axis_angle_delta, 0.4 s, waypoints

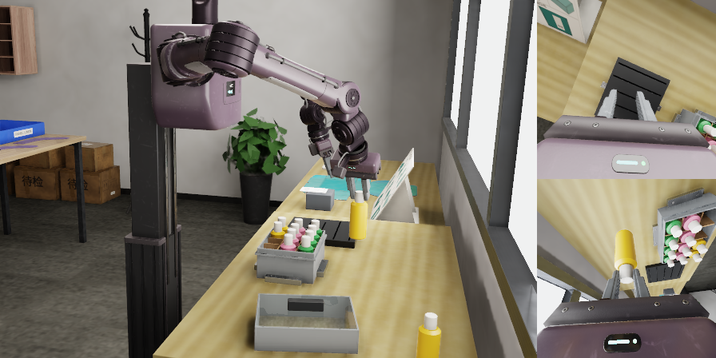R 506 -128 266, 10 49 -87, -98 20 -1, 23. L 368 363 208, 32 10 -94, 33 -95 1, 35. Base. Camera 621 -1544 624, -23 95 -23, 97 24 2

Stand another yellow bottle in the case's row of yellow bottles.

right position: -15.1 3.5 0.0; rotation: -0.01 0.01 1.00 26.4; gripper: 1.8
left position: 0.0 0.0 0.0; rotation: 0.82 -0.56 -0.12 0.1
base: 0.0 0.0 0.0
